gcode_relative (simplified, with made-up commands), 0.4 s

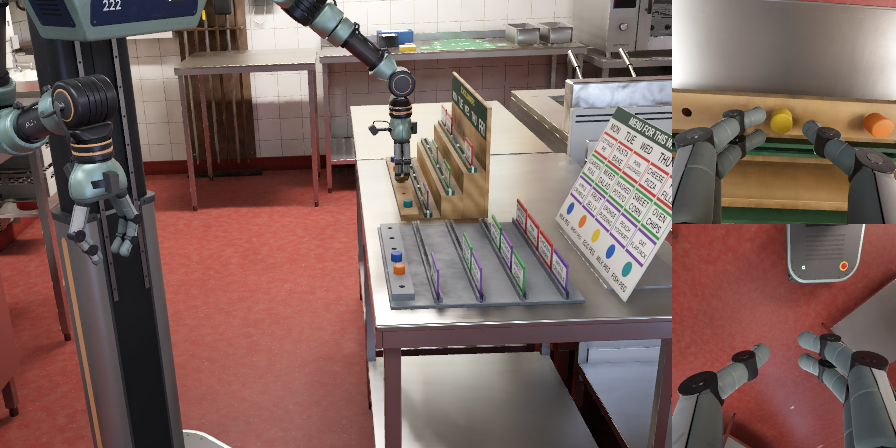R 276 -240 169, 0 0 -100, -2 100 0, 26, tips 0 -22 146, 12 21 147, -12 21 147. L 169 705 45, 0 0 -100, -65 76 0, 34, tips 0 26 145, 12 -25 147, -12 -25 146. Base. Camera 1246 -823 594, -61 71 -35, 77 64 -4

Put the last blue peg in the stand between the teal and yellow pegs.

T1 G91 G1 X-0.3 Y-0.1 Z0.1 A0.0 B0.0 C0.0 S25.8
T2 G91 G1 X25.7 Y-32.2 Z22.3 A0.0 B0.0 C0.0 S35.8
